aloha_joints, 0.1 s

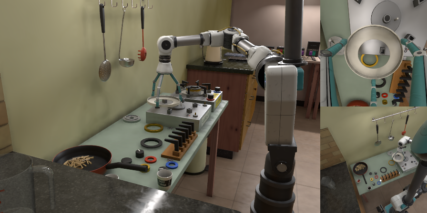R joints 126 60 -122 89 -76 84 56, 565 -351 921, 1 0 -100, -85 53 -1, 170, tips 0 -91 200, 80 46 200, -79 46 200. Torso joints 263. Camera 142 1017 1357, 29 -90 -31, -95 -31 1
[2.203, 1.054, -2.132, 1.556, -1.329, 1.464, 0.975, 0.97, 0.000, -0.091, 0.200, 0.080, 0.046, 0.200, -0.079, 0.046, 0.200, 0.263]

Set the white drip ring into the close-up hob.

[2.269, 1.191, -2.149, 1.560, -1.376, 1.537, 0.721, 0.89, 0.000, -0.070, 0.205, 0.052, 0.030, 0.206, -0.051, 0.029, 0.205, 0.262]
